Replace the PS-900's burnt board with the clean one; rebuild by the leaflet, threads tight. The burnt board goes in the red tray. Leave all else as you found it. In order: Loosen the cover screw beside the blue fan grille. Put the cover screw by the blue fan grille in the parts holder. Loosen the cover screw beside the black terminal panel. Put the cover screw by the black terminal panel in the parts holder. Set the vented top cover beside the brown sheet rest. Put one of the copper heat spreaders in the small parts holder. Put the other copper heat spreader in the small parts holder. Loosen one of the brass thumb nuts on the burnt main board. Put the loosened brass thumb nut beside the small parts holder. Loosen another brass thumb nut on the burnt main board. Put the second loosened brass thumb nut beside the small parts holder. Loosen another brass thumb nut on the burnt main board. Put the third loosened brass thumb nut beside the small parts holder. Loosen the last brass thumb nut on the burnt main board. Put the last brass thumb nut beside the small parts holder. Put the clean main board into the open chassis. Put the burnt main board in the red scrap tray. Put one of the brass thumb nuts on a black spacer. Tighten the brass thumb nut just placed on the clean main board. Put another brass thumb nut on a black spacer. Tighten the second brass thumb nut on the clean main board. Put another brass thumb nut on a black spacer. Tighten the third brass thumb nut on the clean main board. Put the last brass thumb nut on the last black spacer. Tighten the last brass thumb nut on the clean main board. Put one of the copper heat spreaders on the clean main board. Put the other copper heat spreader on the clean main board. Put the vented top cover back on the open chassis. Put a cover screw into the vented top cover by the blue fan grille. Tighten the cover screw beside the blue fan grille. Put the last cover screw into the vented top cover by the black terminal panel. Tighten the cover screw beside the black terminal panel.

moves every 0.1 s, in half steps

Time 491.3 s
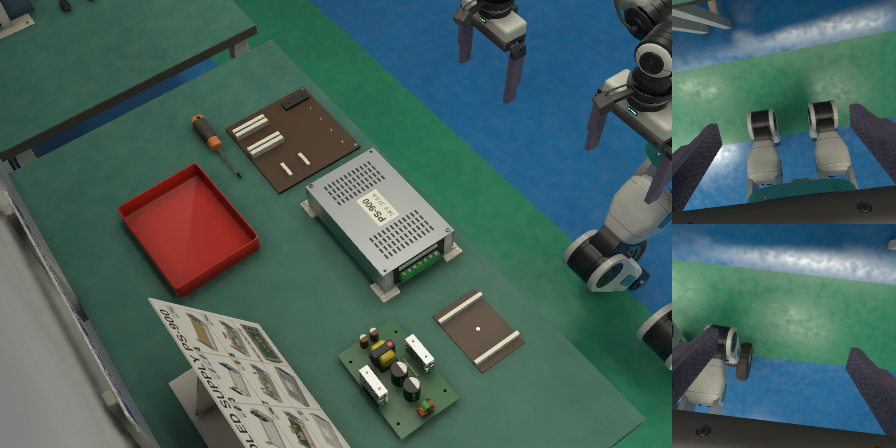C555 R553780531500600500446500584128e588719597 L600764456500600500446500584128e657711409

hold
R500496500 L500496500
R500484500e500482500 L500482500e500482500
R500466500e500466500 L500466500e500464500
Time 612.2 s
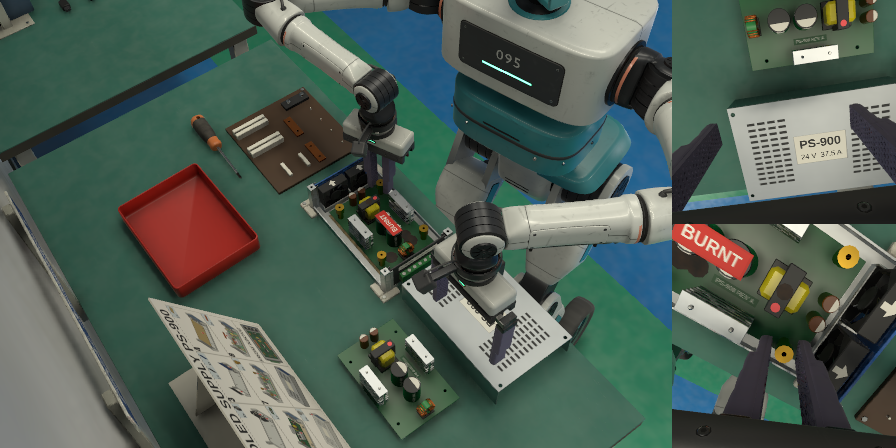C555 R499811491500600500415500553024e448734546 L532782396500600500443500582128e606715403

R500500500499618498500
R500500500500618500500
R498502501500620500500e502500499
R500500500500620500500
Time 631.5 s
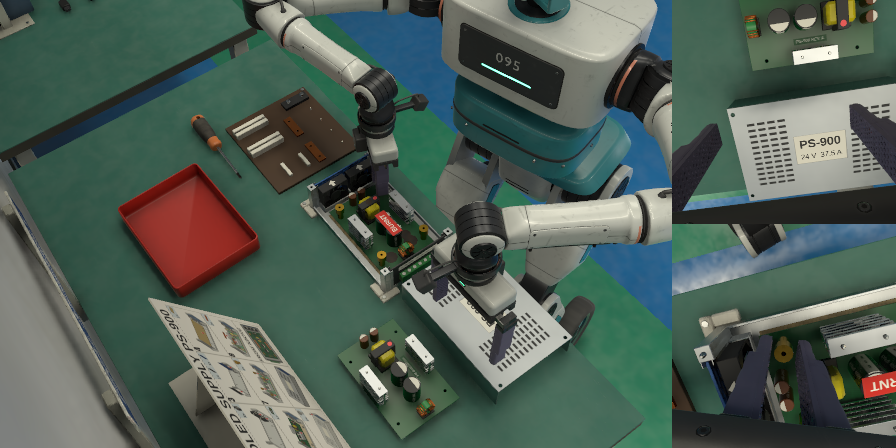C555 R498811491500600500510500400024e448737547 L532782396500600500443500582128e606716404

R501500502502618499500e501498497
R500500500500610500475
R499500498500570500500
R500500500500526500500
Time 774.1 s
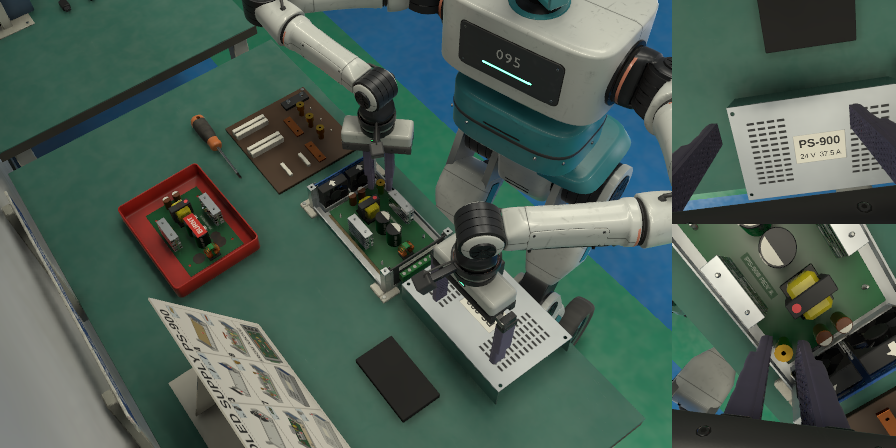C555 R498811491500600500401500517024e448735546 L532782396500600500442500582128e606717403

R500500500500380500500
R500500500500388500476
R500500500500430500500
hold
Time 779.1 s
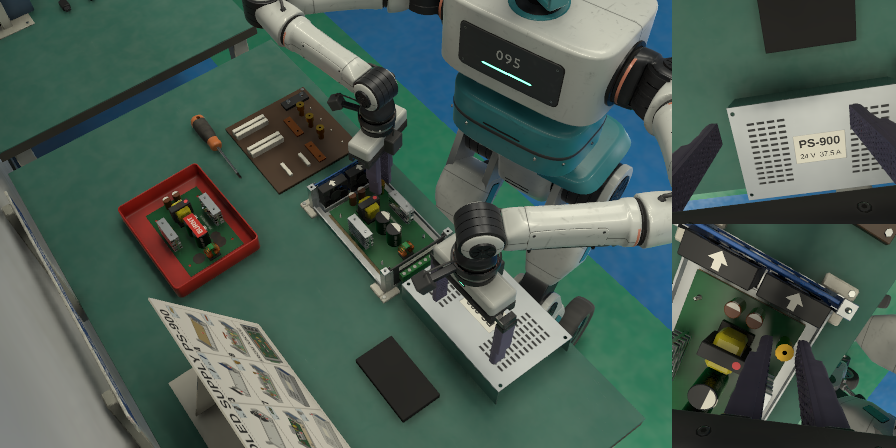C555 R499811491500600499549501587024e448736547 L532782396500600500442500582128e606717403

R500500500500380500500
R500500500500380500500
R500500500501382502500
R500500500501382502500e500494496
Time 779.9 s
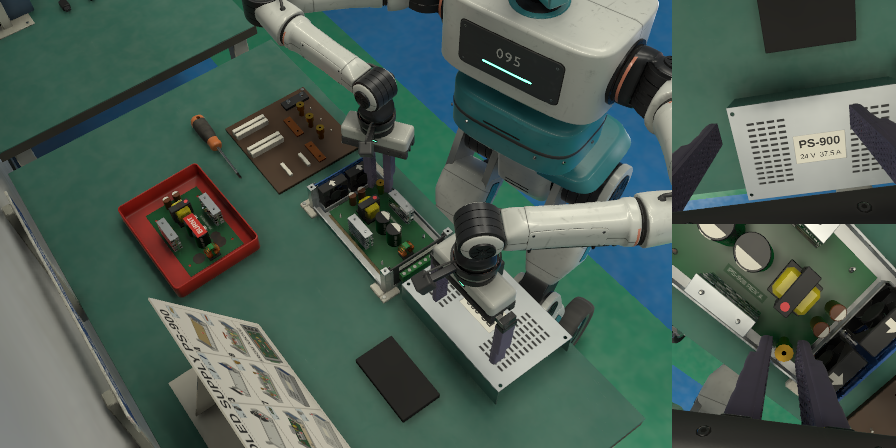C555 R499811491500600500404501528024e448735547 L532782396500600500442500582128e606716403

R500500500501382502500
R500500500500380500500
R500500500500388500476
R500500500500430500500e500494500
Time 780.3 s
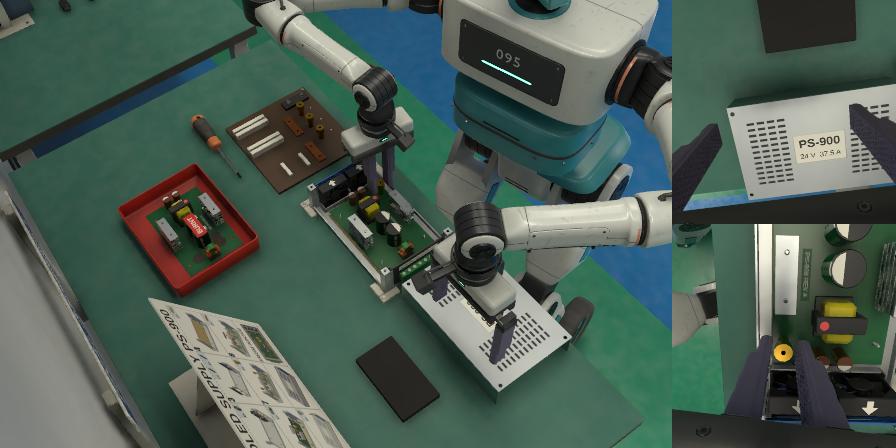C555 R499811491500600500415500448024e448735547 L532782396500600500442500582128e606717403

R500500500500474500500
hold
hold
hold
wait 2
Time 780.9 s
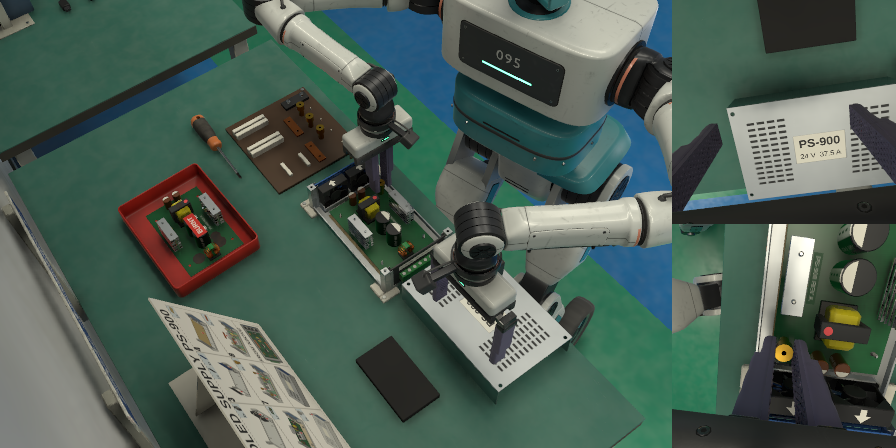C555 R499811491500600500418500443017e448734547 L532782396500600500442500582128e606717403

R500500500500544500500
R500500500500586500500
R500500500500602500500
R500500500500602500500e500496500
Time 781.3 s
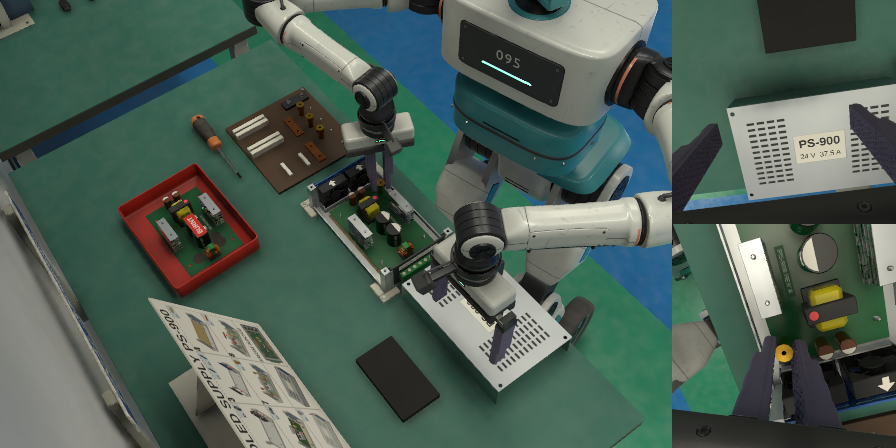C555 R499811491500600500400500491017e448735547 L532782396500600500442500582128e606717403

R500498500500604500500
R500498500500604500500
R500498500500602500500
R500498500500602500500
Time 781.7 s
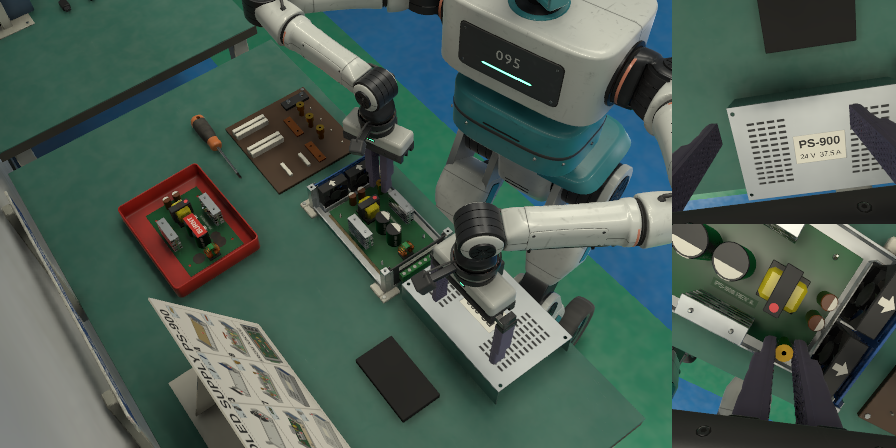C555 R499811491500600500423500564017e448735546 L532782396500600500442500582128e606717403

R500498500500604500500e501496497
R500498500500604500500
R500498500500602500500
R500498500500602500500
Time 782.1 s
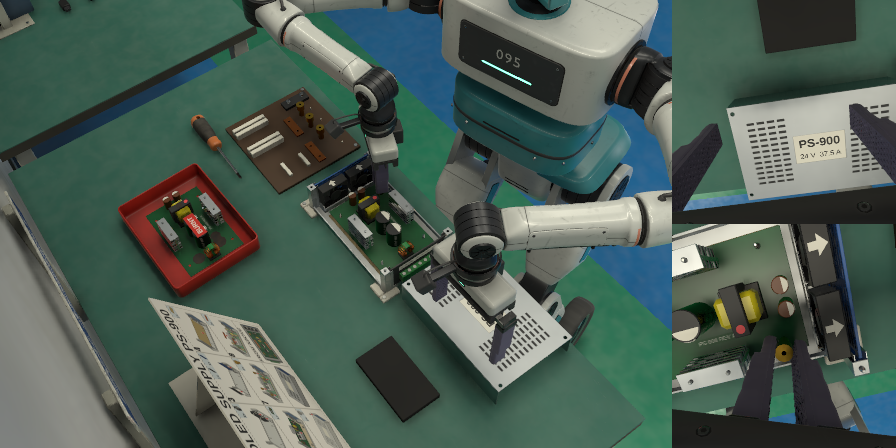C555 R499811491500600500490500599017e448735546 L532782396500600500442500582128e606717403

R500498500499604498500e500498504
R500498500499604498500
R500498500500602500500
R500498500500602500500
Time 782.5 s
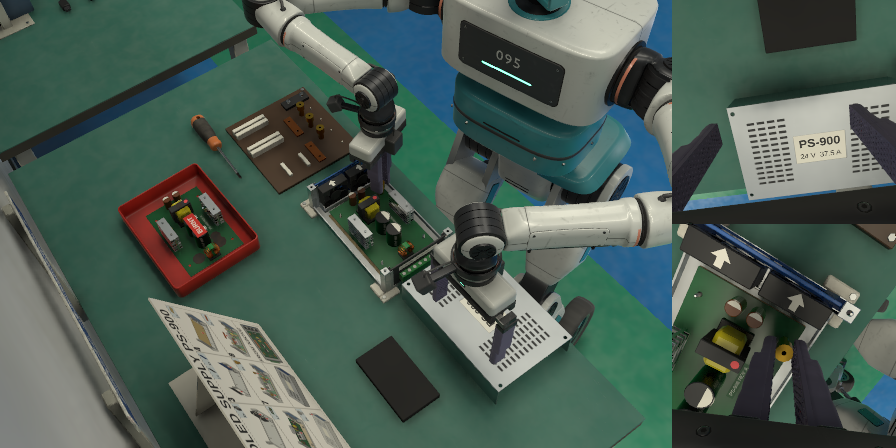C555 R499811491500600500555500584017e448736546 L532782396500600500442500582128e606717403

R500498500500604500500e500500500
R500498500500604500500
R500498500500604500500
R500498500500604500500e500500500
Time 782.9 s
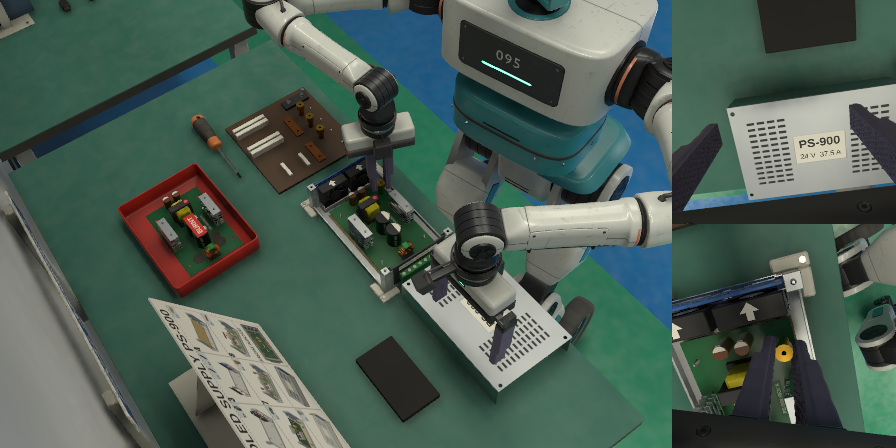C555 R499811491500600500599500512017e448736546 L532782396500600500442500582128e606717403

R500498500500604500500
R500498500500604500500
R500498500500604500500e500498500
R500500500500604500500
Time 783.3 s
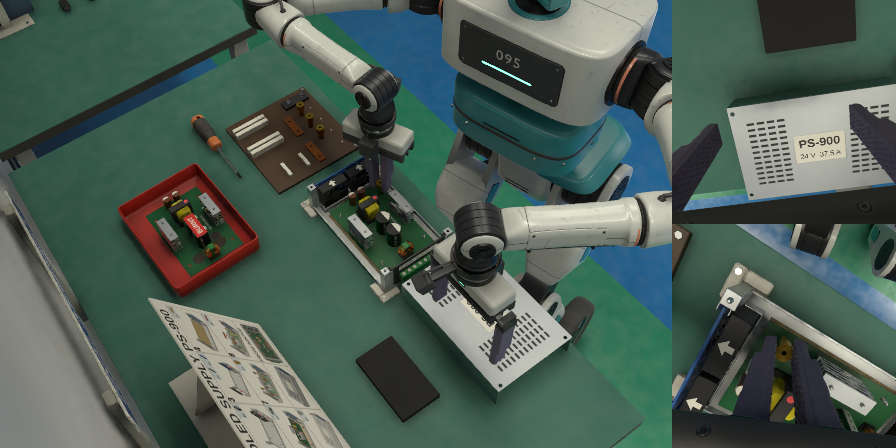C555 R499811491500600500585500447016e448737546 L532782396500600500442500582128e606717403

R500500500500606500500
R500500500500606500500
R500500500500606500500e500500500
R500500500500598500500
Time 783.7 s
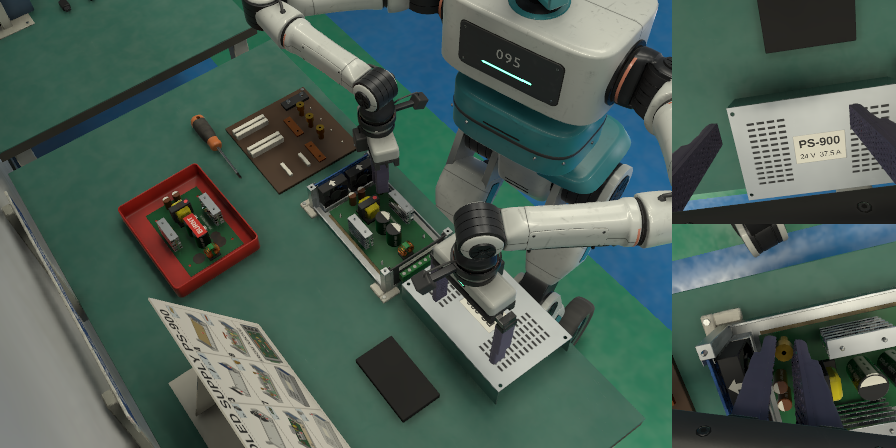C555 R499811491500600500514500401017e448737547 L532782396500600500443500582128e606717403

R500500500500562500500
R500500500500522500500
R500500500500506500500
hold
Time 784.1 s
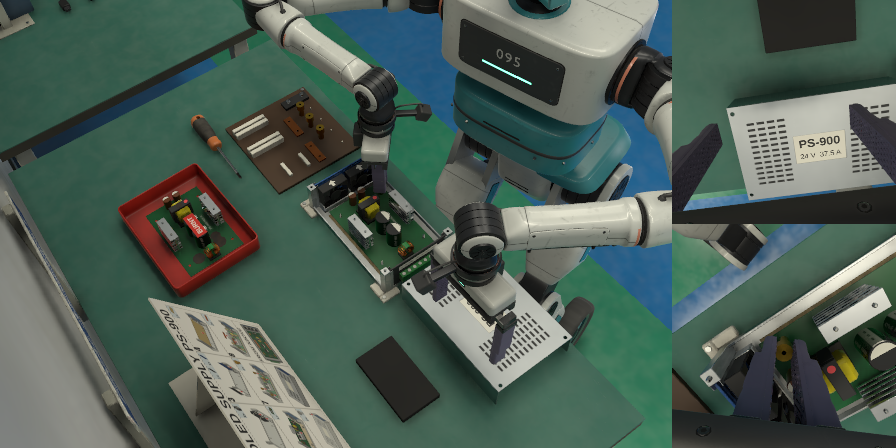C555 R499811491500600500488500401016e448737547 L532782396500600500442500582128e606717403

hold
R500500500500502500510
hold
hold
hold
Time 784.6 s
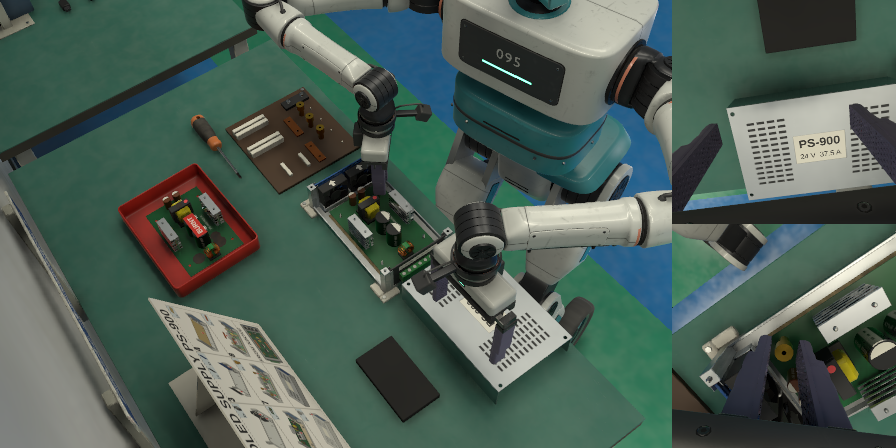C555 R499811491500600500487500401026e448737547 L532782396500600500442500582128e606717403

R500496500
R500482500
R498466501500498500500
R494456505500482500500
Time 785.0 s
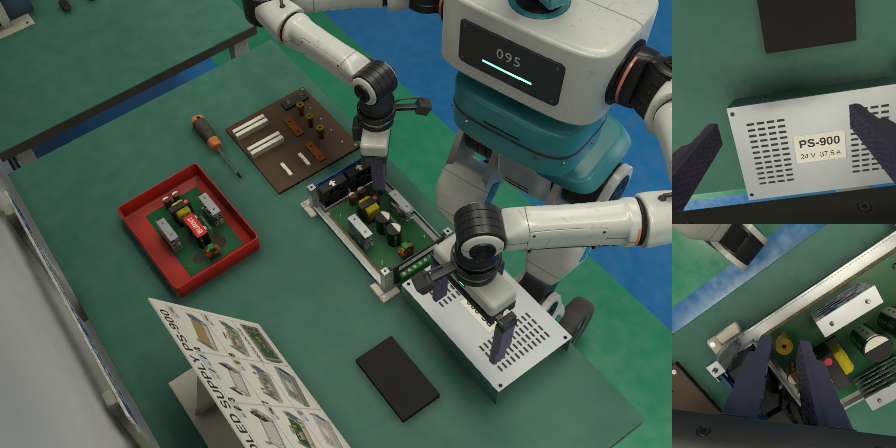C555 R498806492500600500489500401026e448736547 L532782396500600500442500582128e606717403

R489452510500460500503
R479464520500432500500e502480535
R469480527500410500500
R466492531500400500500
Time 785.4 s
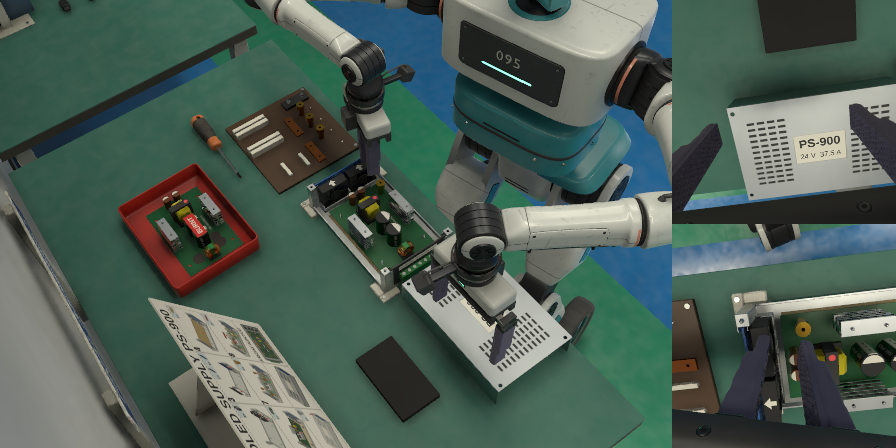C555 R494799495500600499534499406029e448732555 L532782396500600500442500582128e606717403

R465498533501398502500
R463500534501398502500
R465500533500398500500e509504558
R466500535500398500500e512502559
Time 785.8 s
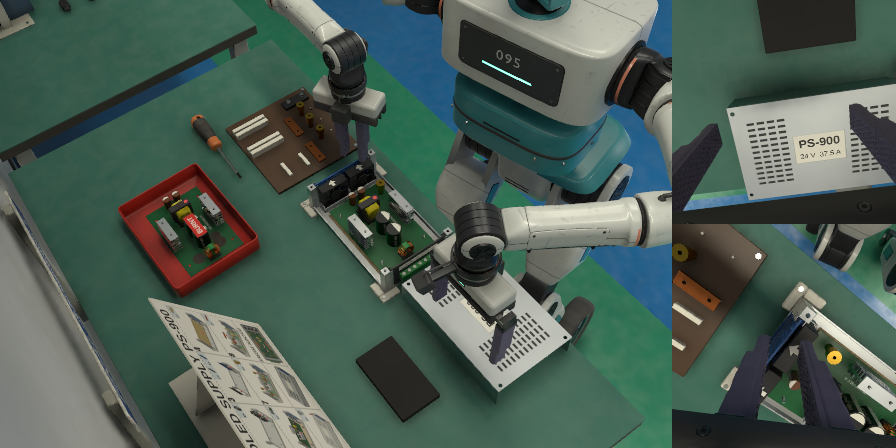C555 R485799503500600499593499465029e449734568 L532781396500600500442500582128e606717403

R467500537501398502500e513506556
R470502538501398502500e515510553
R470502538500398500500e520506553
R471502539500398500500e523504554
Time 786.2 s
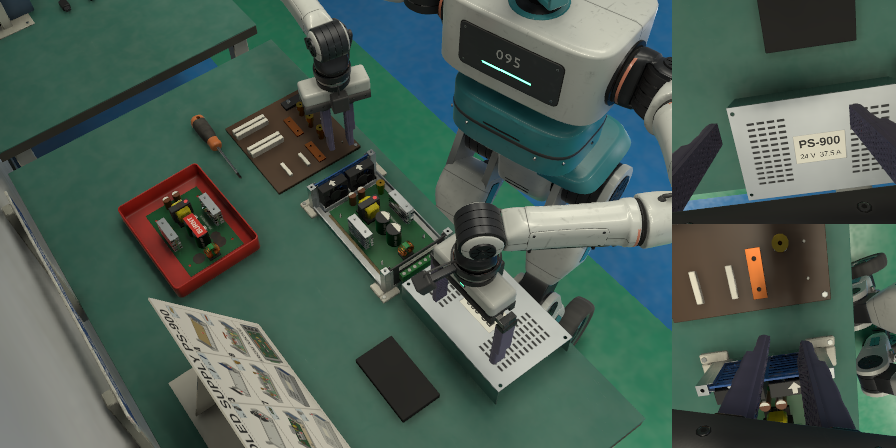C555 R478799511500600499592500539029e452736581 L532782396500600500442500582128e606717403

R473504540500398500500
R476506541501398502500
R476506541501398502500
R477506543501398502500
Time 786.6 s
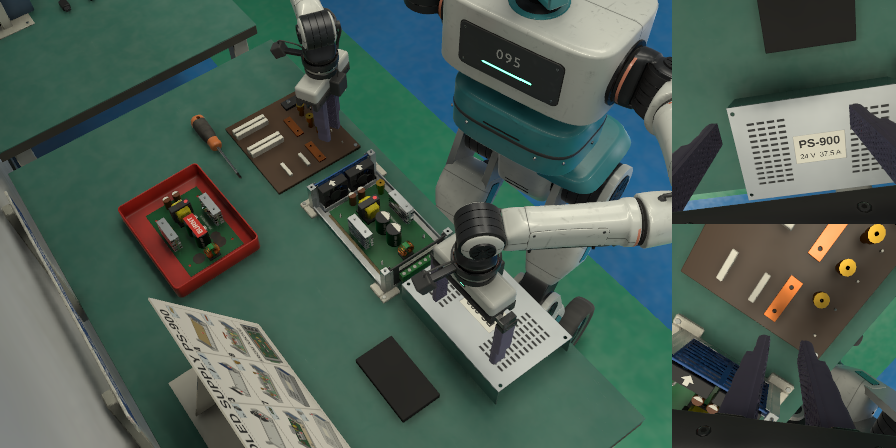C555 R473800520500600499539501592029e457737593 L532782396500600500442500582128e606717403

R478508545500398500500
R480510544502398499500
R480512541503400501500
R484518535501410502500
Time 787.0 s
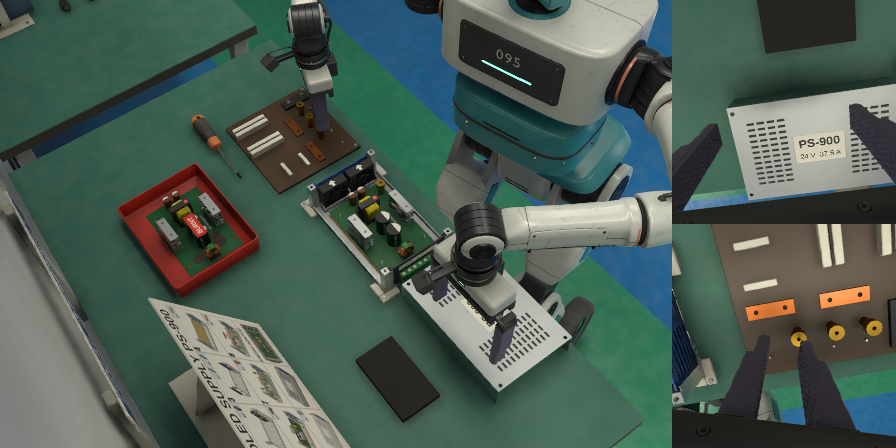C555 R468803529500600500466500594029e465738604 L532782396500600500442500582128e606717403

R488524529500428500500
R493516517500458500500
hold
hold
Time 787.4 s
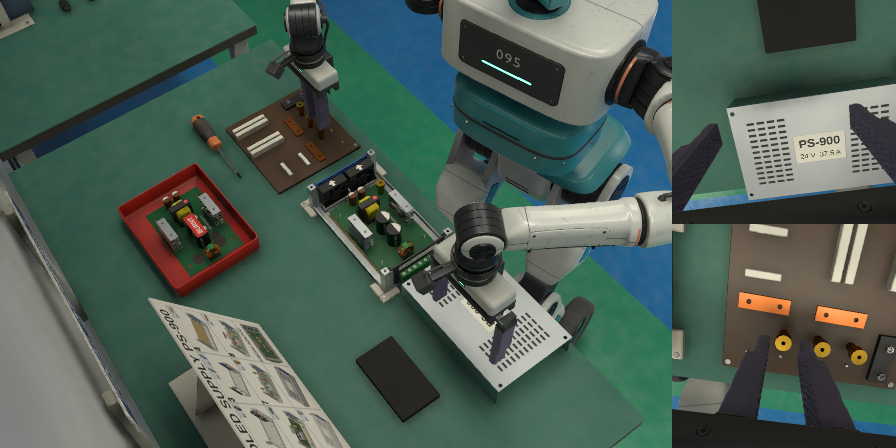C555 R467806532500600499442501582029e469738608 L532782396500600500442500582128e606717403

hold
R502516499
R502534499
R502536499
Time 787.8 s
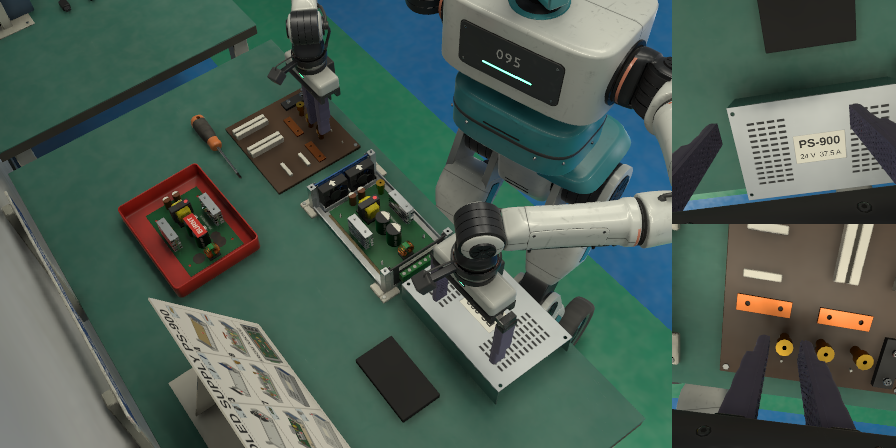C555 R467810532500600500443500582029e468738608 L532782396500600500442500582128e606717403

R500530500
R501518502
hold
hold
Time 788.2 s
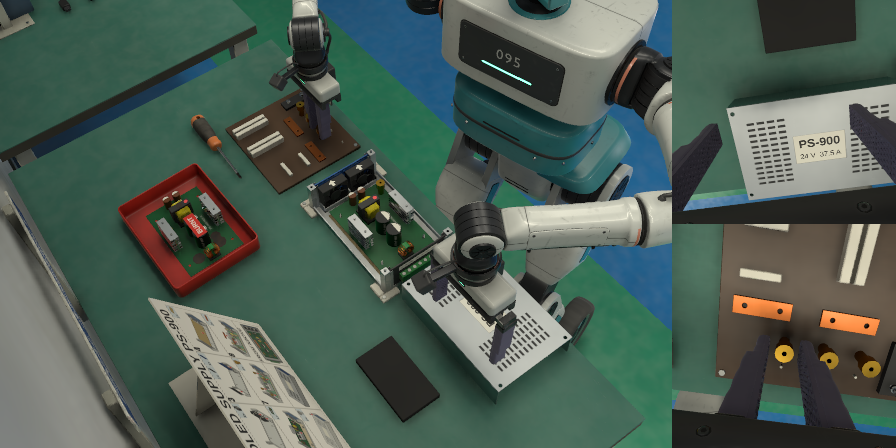C555 R467813532500600500443500582029e468738607 L532782396500600500442500582128e606717403

R500500500500500500471
hold
hold
hold
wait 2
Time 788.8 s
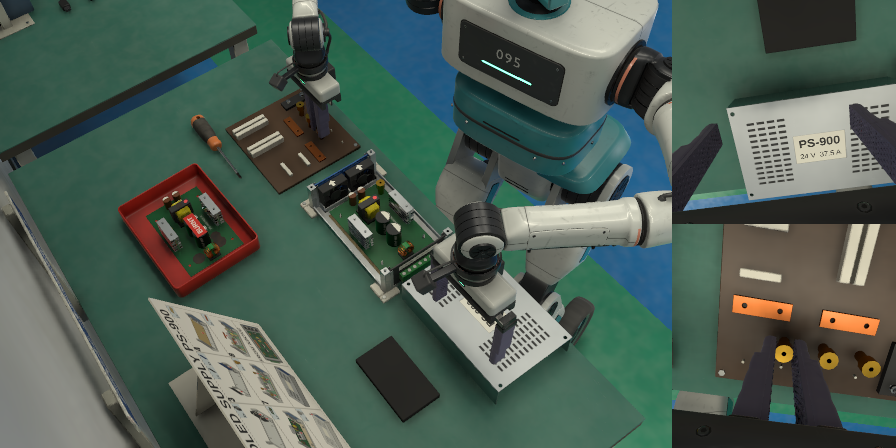C555 R467813532500600500443500582017e468738607 L532782396500600500442500582128e606717403

R499494498
R496470496500494500500
R490444489500488500500
R472442467500480500500
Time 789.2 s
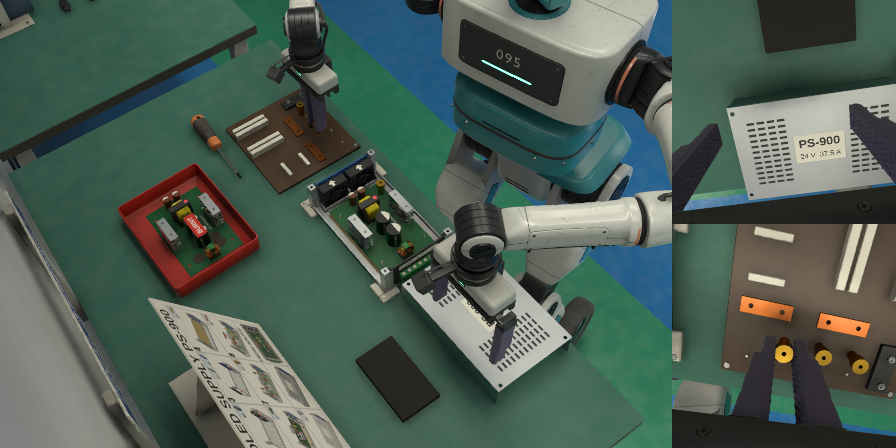C555 R465805531500600499438501578017e467738607 L532782396500600500442500582128e606717403

R449452443500472500500
R436468427502468499500
R435478421501466502500e448490419 Le500500500
R439482419499466503500
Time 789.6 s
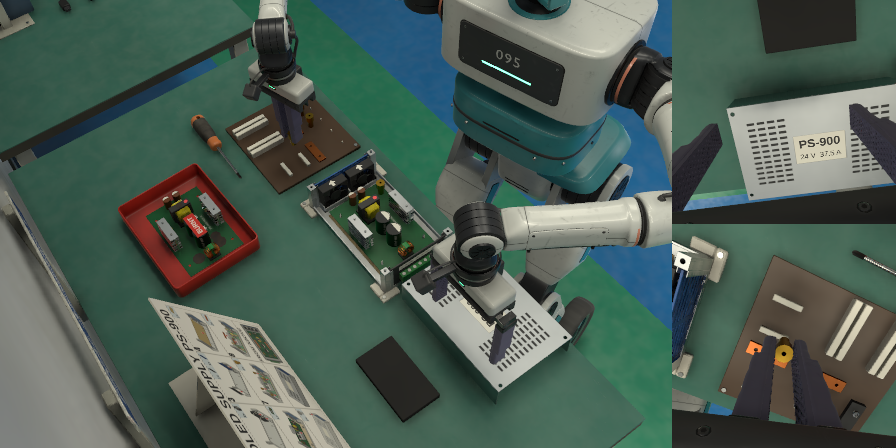C555 R452799514501600500420500560017e456737591 L532782396500600500442500582128e606717403

R443480414499468503500
R456482408499468503500
R475482405499468503500
R510488408498466501500
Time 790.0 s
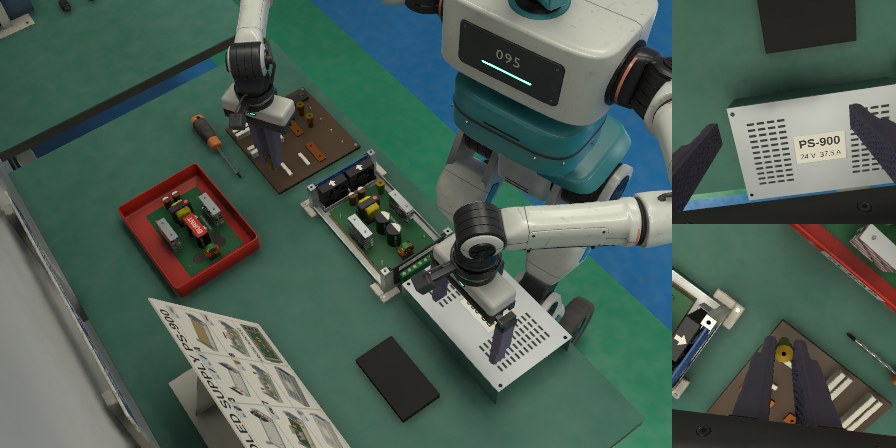C555 R446794494501600501408500539017e449735571 L532782396500600500442500582128e606717403

R543492416498466501500
R570498434499468503500e493492437
R587500450498468501500e497490445
R596502463497468499500e500494451
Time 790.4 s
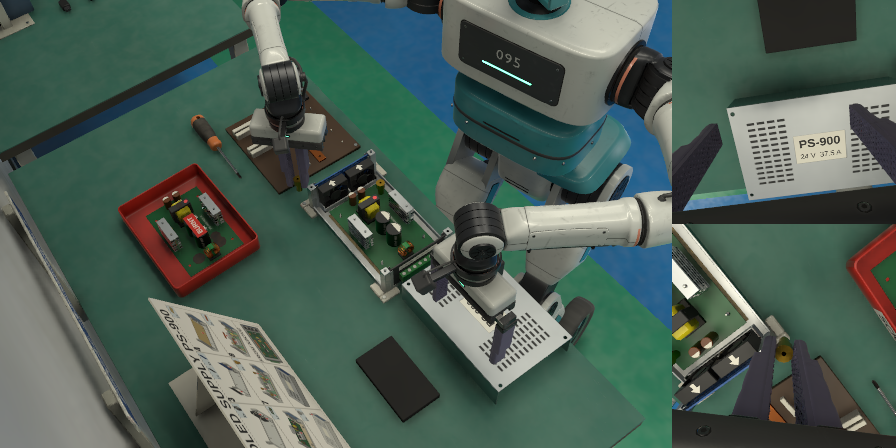C555 R462794481499600500401499515017e448733556 L532782396500600500442500582128e606717403

R596508472499468498500e501498453
R580524480499470498500
R560540486499476498500
R532546493499484498500
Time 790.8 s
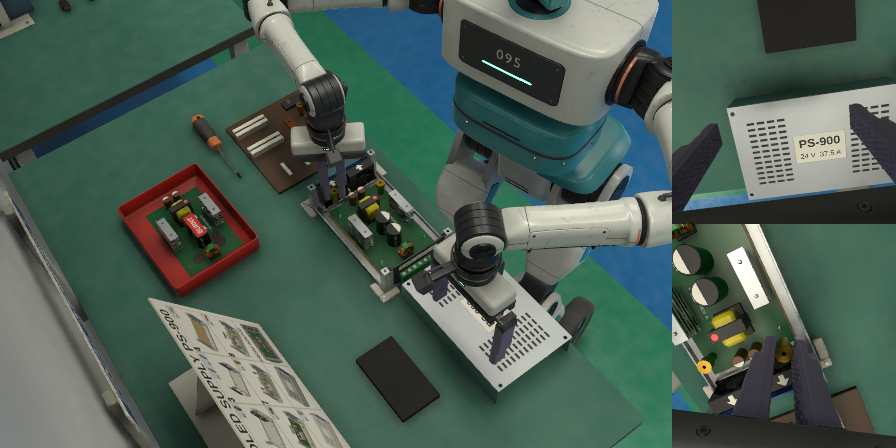C555 R477799478500600500400500496017e448735547 L532782396500600500442500582128e606717403

R513544498500490500500
R500526500
R500510500
hold
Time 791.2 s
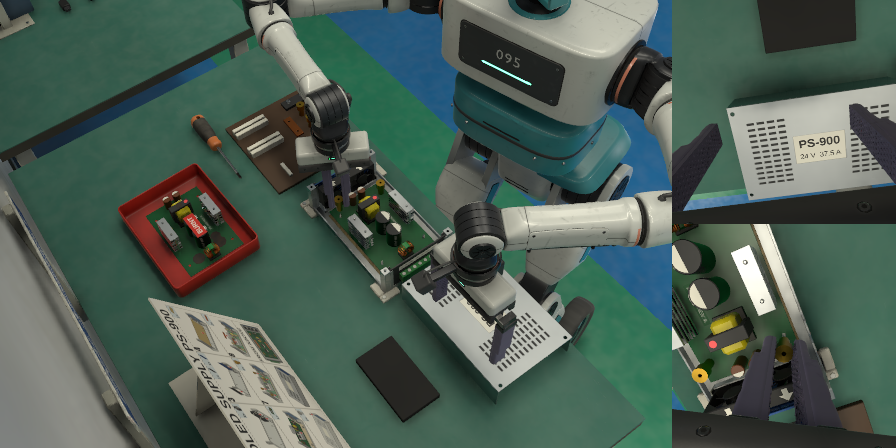C555 R478805477500600500400500492017e448737546 L532782396500600500442500582128e606717403

hold
R500512500
R500524500
R500528500
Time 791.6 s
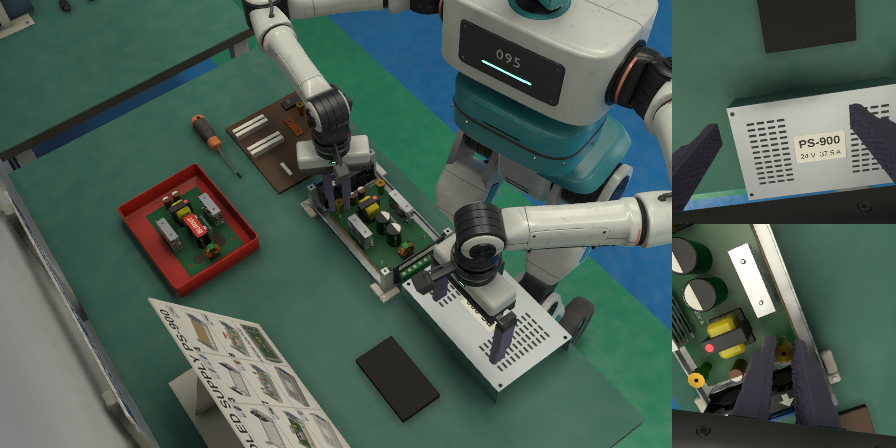C555 R478808477500600500400500492017e448739546 L532782396500600500442500582128e606717403

R499524498
R500514500
hold
hold
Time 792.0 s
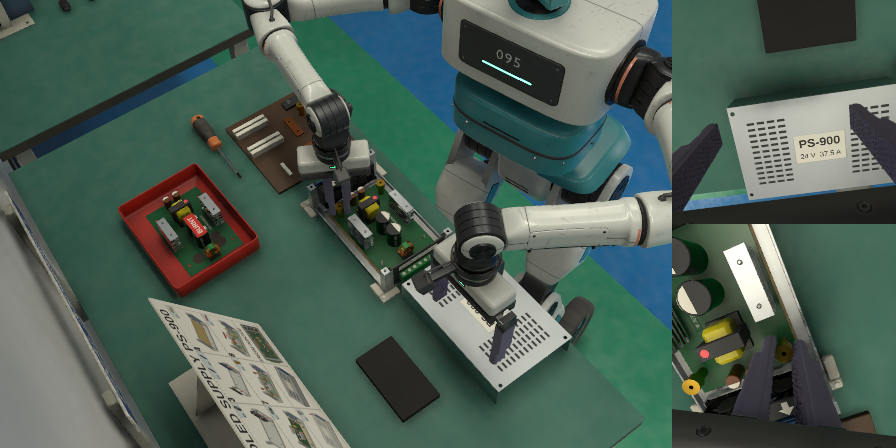C555 R478811477500600500400500492017e448740546 L532782396500600500442500582128e606717403

R500502500500548500500
R500502500500596500500
R500502500500614500500e500500500
R500502500500616500500
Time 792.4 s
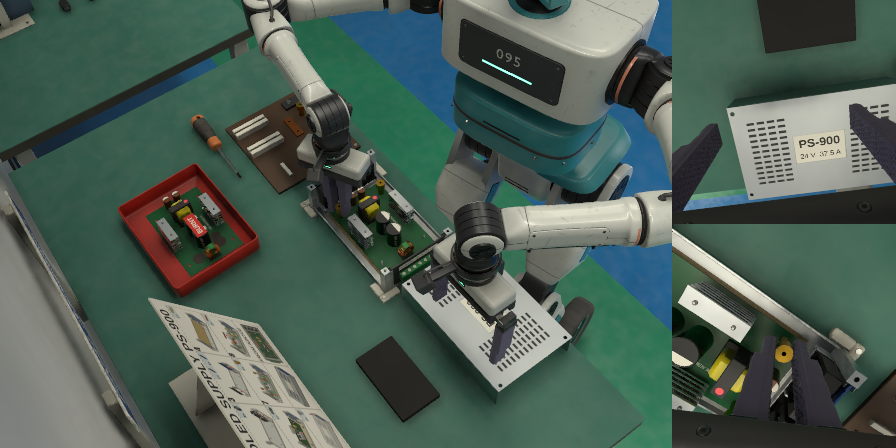C555 R478811477500600500417500556017e448740546 L532781396500600500443500582128e606717403

R500502500500616500500
R500502500500616500500
R500502500500616500500e500500500
R499502498500616500500
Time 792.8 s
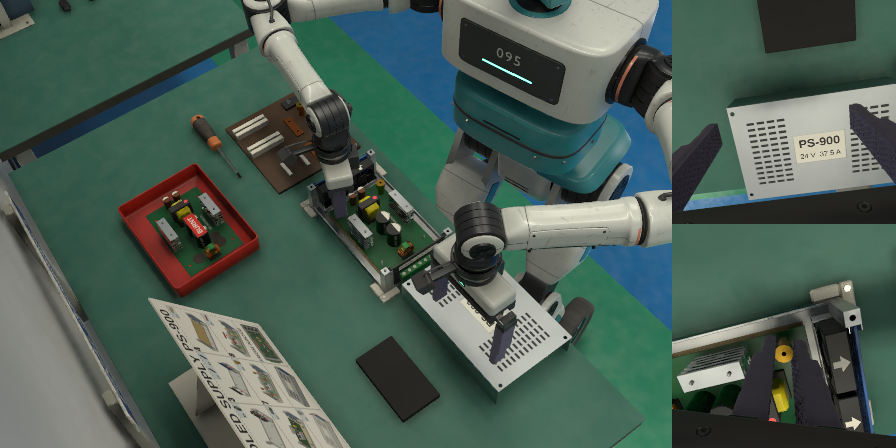C555 R478811477500600500479500598017e448741546 L532782396500600500442500582128e606716403

R499502498500616500500
R499502498498614501500
R499502498498614501500e499500503
R499502498500616500500
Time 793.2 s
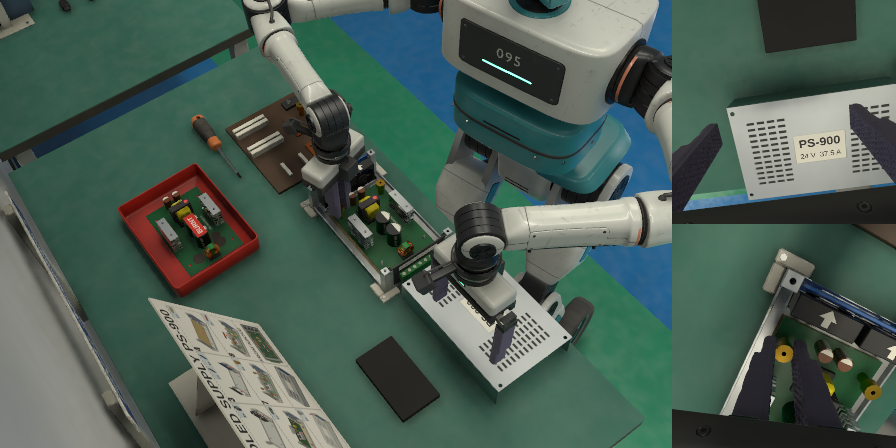C555 R478811477500600500569500572017e448741546 L532782396500600500442500582128e606716403

R499502498500616500500
R497500499500616500500
R497500499500616500500e499498503
R497500499498616501500
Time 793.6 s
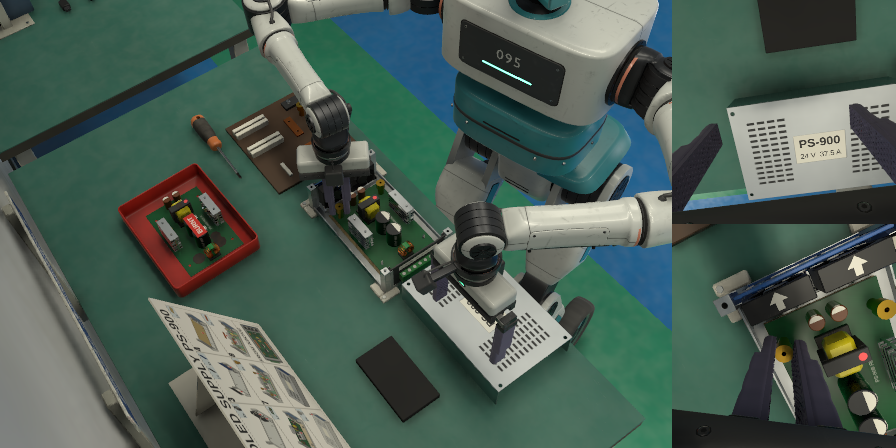C555 R478811477500600500600500493017e448742546 L532782396500600500442500582128e606717403

R497500499500616500500
R497500499500616500500
R497500499498616501500
R498500501500616500500e500494500
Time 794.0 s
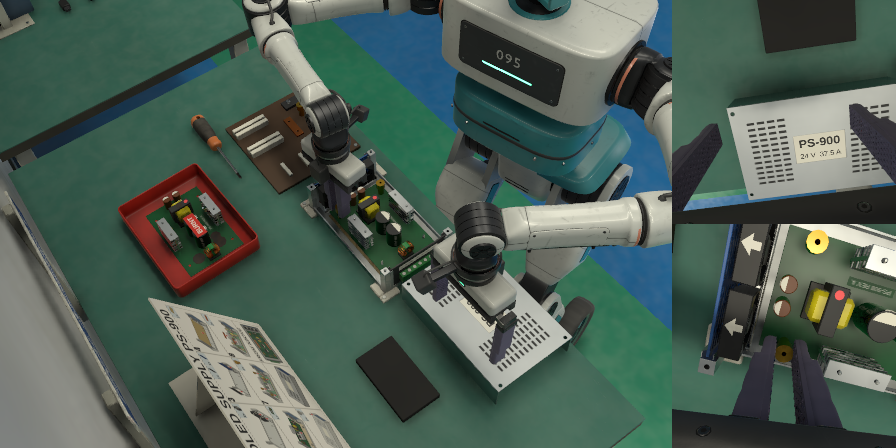C555 R478811477500600500567500426017e448743546 L532782396500600500442500582128e606717403

R498500501500614500500
R498500501500614500500
R498500501500616500500
R498500501500616500500
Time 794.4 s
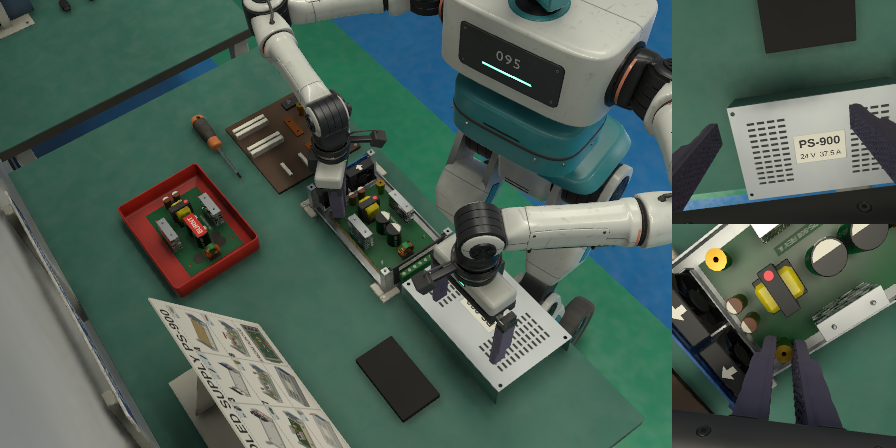C555 R478811477500600500476500403017e448743546 L532782396500600500442500582128e606717403

R498500501500616500500
R498500501500600500510
R498500501500518500507
R498500501500430500500e501492497
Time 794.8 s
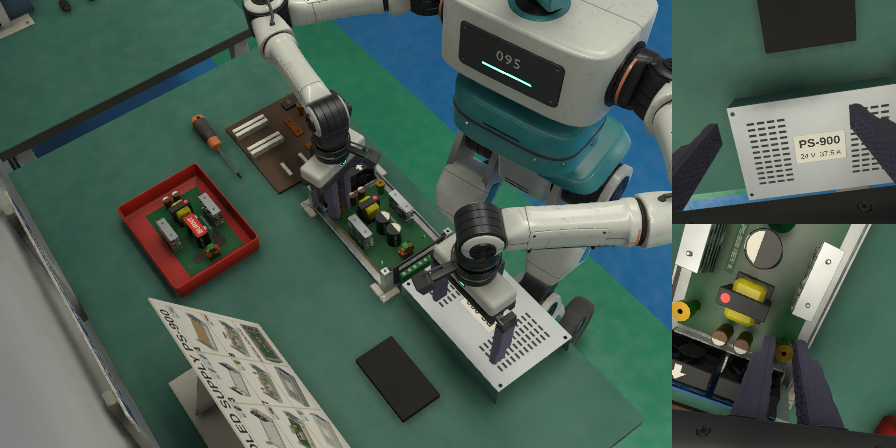C555 R478811477500600500442500418026e448744546 L532782396500600500442500582128e606717403

R500500500500388500500
R502498499500380500500
R500500500500380500500
R500500500500380500500
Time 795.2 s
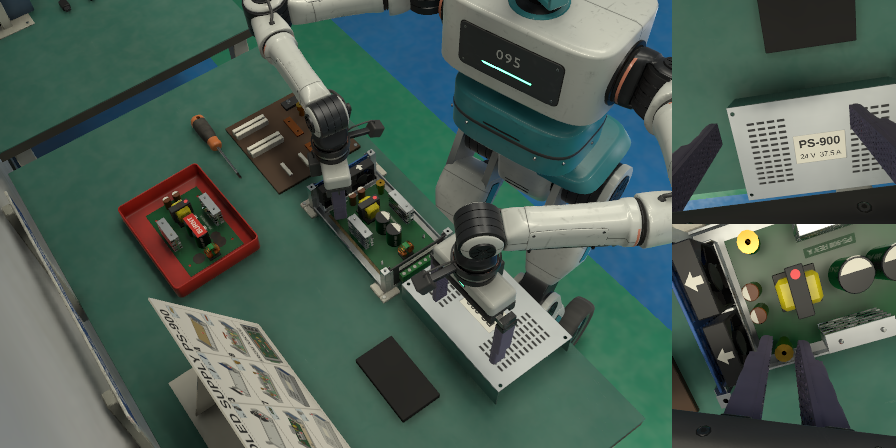C555 R478811477500600500527500404024e448743546 L532782396500600500442500582128e606717403

R500500500500380500500
R500500500498380501500e500490500
R500500500498380501500
R500498500500382500500
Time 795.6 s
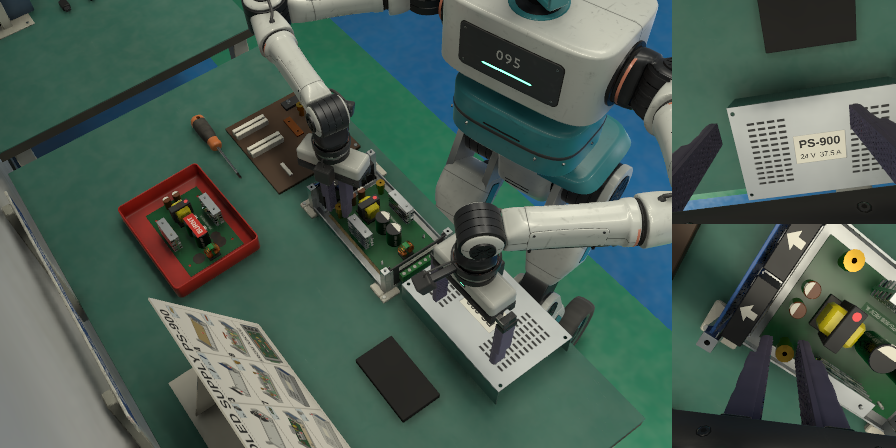C555 R478811477500600500593500462024e448741546 L532782396500600500442500582128e606717403

R500500500500382500500
R500500500500380500500
R500500500500380500500
R500500500500382500500e501496497
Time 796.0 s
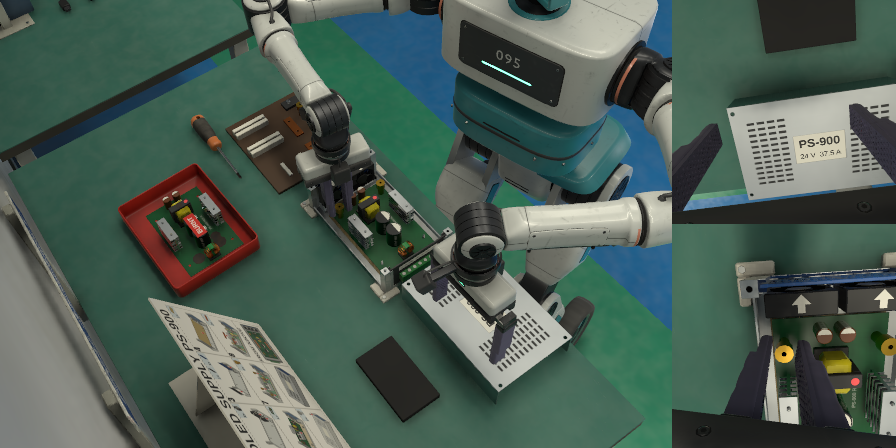C555 R478811477500600500587500549024e448742546 L532782396500600500442500582128e606717403

R500500500500382500500
R500500500500380500500
R500502500500380500500
R499500498500382500500e500490496
